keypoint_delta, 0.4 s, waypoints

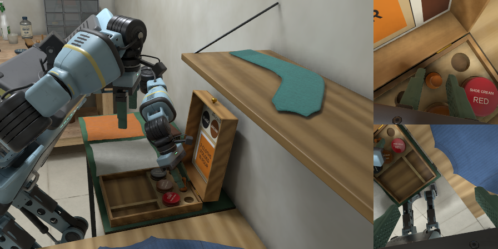R -127 400 856, 0 100 0, -7 0 -100, 110. L 33 741 1055, 46 86 -21, -41 0 -91, 32. Base. Camera 799, 3 44 90, 100 -6 0

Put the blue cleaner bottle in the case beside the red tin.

L490472507501499500501499499 B499500500
